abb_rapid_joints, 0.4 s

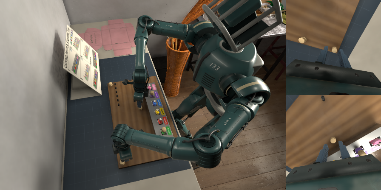R joints 102 18 -111 98 -81 71 100, 432 -32 77, 0 0 -100, -39 -92 0, 35. L joints 100 36 -113 73 -77 76 -142, 561 249 83, -1 -1 -100, -8 100 0, 35. Torso joints 369. Base. Camera 551 572 914, -14 -61 -78, -98 21 0
T_ROB_R: MoveAbsJ [101.9,17.5,-111.4,97.8,-80.7,71.1,99.5], vmax, fine, tool0;
T_ROB_R: g_MoveTo 34.8;
T_ROB_L: MoveAbsJ [99.7,36.1,-113.4,73.2,-76.6,75.8,-141.5], vmax, fine, tool0;
T_ROB_L: g_MoveTo 34.9;
Set_torso [369.0];
Set_base [0.0,0.0,0.0];

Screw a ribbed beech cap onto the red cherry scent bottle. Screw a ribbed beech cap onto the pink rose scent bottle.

T_ROB_R: MoveAbsJ [101.8,17.7,-111.2,97.9,-80.9,71.1,99.7], vmax, fine, tool0;
T_ROB_L: MoveAbsJ [98.6,34.3,-113.4,68.4,-76.4,75.6,-140.0], vmax, fine, tool0;
Set_base [-0.1,0.0,0.0];
